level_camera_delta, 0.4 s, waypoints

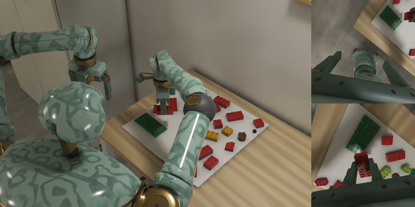R -10 957 1022, 0 100 -2, 1 2 100, 30. L -243 786 928, 0 100 0, 93 0 -38, 110. Base. Camera 1822, -3 67 74, 100 4 0

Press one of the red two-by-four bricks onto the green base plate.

R451533510501581499470 L500500500
